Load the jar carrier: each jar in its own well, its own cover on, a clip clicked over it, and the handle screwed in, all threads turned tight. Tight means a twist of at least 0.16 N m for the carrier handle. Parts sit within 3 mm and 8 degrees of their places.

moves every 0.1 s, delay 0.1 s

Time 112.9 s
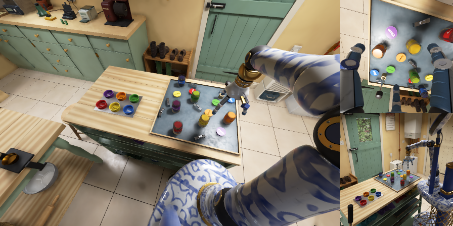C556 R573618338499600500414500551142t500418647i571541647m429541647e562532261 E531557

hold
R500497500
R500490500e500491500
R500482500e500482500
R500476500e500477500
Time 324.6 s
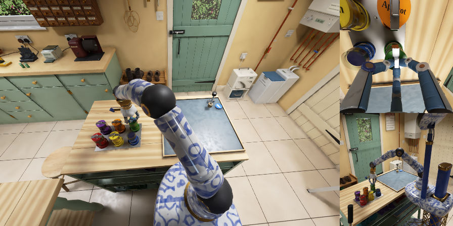C550 R442657368496599510541493591008t500488645i511507645m491506643e495558309 E496550

R500493500
R500490500
R500492500
hold
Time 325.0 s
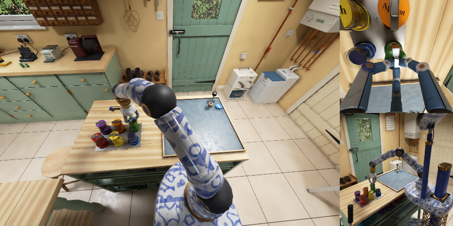C550 R442655367496599509541493591008t500487645i511507645m491506644e496557309 E496550

hold
R500503500
R500506500t500510495i486491492m513493493
Rt500504499i495497498m504498498
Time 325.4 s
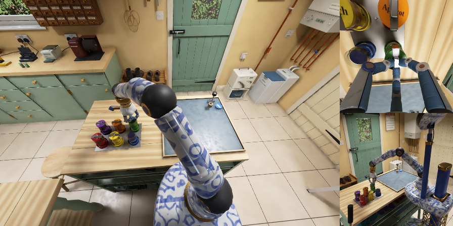C550 R442655367496599509541493591008t500487645i511507645m491506644e496558309 E496550

Rt500499500i501500500m499500500
R501497500i501501500m499501500
Rt500499499i501501499m499501499
R500498500t500498499i501501499m498501499
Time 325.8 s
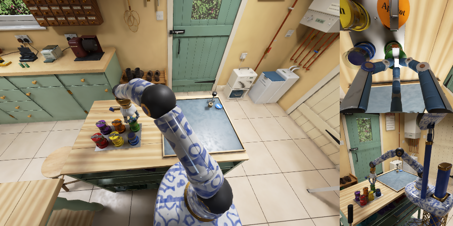C550 R442656368496599509541493591013t500485646i513508646m489506645e496558309 E496550

Rt500494500i505503500m495503500
Rt500492501i506503501m493504502
Rm494504502
R501498500i504502501m495503502
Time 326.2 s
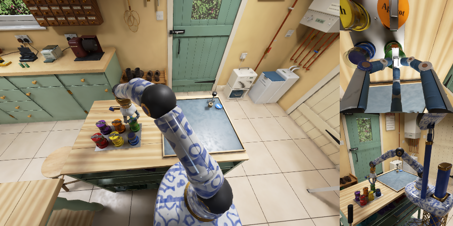C550 R442655368496599509541493591022t500480646i517510646m485509645e496558309 E496550

R502490500t500493500i508504500m492505501
R505482502t500490500i510505500m490505500
R515479508499498500500m492504500
R526480514499495499500
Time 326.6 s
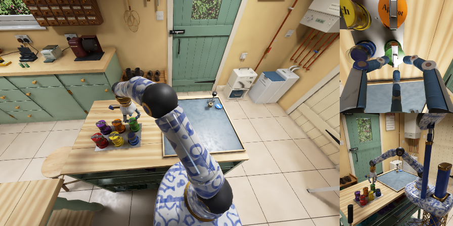C550 R443651368496599510541493591040t500471646i524514646m476514646e497556308 E496550

R532484517499489499500
R534489518499484499500
R538491520499481498500
R543492523499480498500
